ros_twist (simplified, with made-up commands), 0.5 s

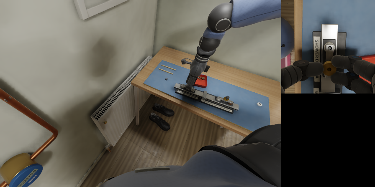R 528 -421 83, 0 0 -100, 71 -70 0, 11, tips 0 -19 158, 15 15 159, -15 15 159. Base. Camera 140 -15 607, 60 -17 -78, -26 -96 1

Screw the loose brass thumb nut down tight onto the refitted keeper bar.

twist: {linear: {x: 0.001, y: -0.001, z: -0.021}, angular: {x: 0.00, y: 0.00, z: 0.00}}
gripper: {position: 0.000}
thumb: {thumb_x: 0.000, thumb_y: 0.000, thumb_z: 0.000}
index: {index_x: 0.000, index_y: 0.000, index_z: 0.000}
middle: {middle_x: 0.000, middle_y: 0.000, middle_z: 0.000}
cmd_vel: {linear: {x: 0.000, y: 0.000}, angular: {z: 0.000}}
